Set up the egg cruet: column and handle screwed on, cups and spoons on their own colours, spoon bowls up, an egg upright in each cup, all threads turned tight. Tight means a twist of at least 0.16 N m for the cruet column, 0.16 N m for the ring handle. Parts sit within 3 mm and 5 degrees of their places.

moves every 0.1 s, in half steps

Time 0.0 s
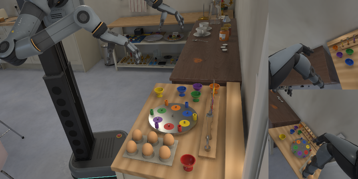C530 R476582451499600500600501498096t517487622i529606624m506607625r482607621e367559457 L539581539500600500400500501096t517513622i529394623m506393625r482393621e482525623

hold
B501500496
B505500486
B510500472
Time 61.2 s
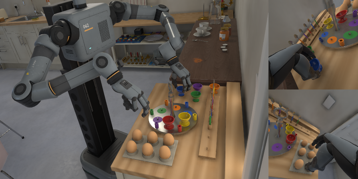C530 R484623421499600500581500442067t516505623i527588624m506589625r487540566e377598436 L542653502500600500437500577045t517486623i526426625m506425625r487460562e532573604

L500480492
L499462481
L497450456r500499497
L495448431
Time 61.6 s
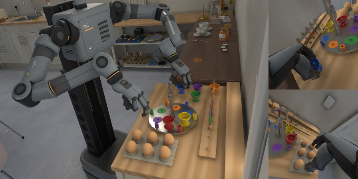C530 R484623421499600500581500442067t516505623i527588624m506589625r487540566e377598436 L542646497500600500436500577045t517487623i526427625m506425625r487459559e534571601

L495450414
L495452408
L493456405i500505499r500499499
L493460407
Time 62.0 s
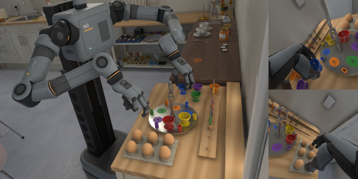C530 R484623421499600500581500442067t516505623i527588625m506589625r487540566e377598436 L541636477499600500436500577045t517487623i526426625m506425625r487459557e536572584

L493466407
L494474410
L494494424
L497510448
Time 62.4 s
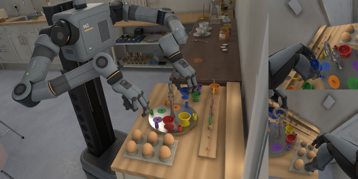C530 R484623420499600500581500442067t516505623i527588624m506589625r487540566e377598436 L540631459499600500437499577045t517487623i526426625m506425625r486458556e535572566

L499512473
hold
hold
hold
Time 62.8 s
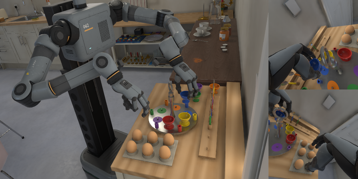C530 R484623421499600500581500442067t516505623i527588625m506589625r487540566e377598436 L540633455500600500437500577045t517487623i526426625m506425625r486458556e534572562

hold
hold
hold
L502500500
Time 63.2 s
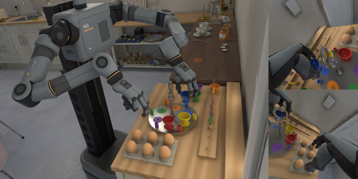C530 R484623421499600500581500442067t516505623i527588625m506589625r487540566e377598436 L540633455500600500436500577045t517487623i526426625m506425625r486458556e534572562

hold
hold
hold
L503514497
L506532493
